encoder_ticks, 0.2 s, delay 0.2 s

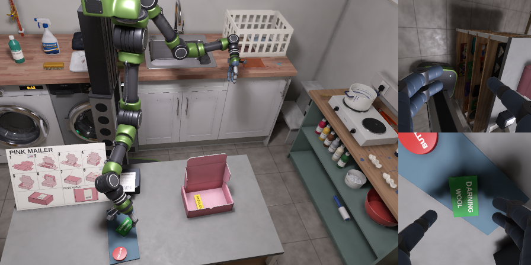R joints 97 8 80 38 -74 107, 92 -686 80, 0 0 -100, -87 50 1, 75, tips 0 -47 146, 12 46 146, -12 46 147. L joints 17 25 75 68 -103 98, 614 212 250, 2 -44 -90, 14 -89 44, 60, tips 0 40 146, 12 -38 147, -12 -38 147. Torso joints 826. Base. Camera 306 -1389 1354, 6 71 -70, 100 0 9
3147,2144,2955,2476,1207,3270,75,0,-47,146,12,46,146,-12,46,147,2236,2338,2898,2820,878,3167,60,0,40,146,12,-38,147,-12,-38,147,826,0,0,2048

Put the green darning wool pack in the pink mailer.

3149,2160,2857,2496,1277,3216,76,0,-47,146,12,45,146,-12,46,146,2236,2338,2898,2820,878,3167,60,0,40,146,12,-37,147,-12,-38,147,826,0,0,2048
